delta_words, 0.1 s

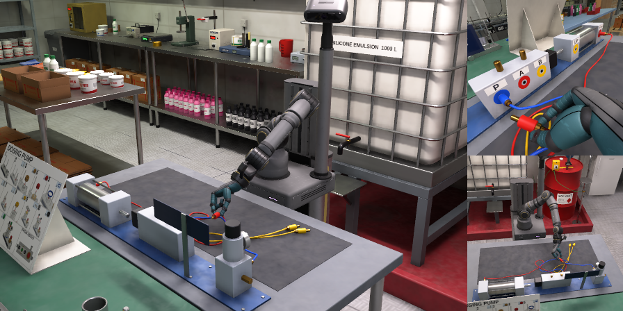R -59 733 1474, -13 66 -74, -91 21 35, 3, tips 13 28 104, 13 50 105, 6 38 54. Base. Camera 1696, -1 34 94, 100 2 0

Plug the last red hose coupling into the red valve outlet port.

R left 32 away 12 tipaway 1 cw 12 tipright 2 close 3t500507498i501493498m500500500 B500500500
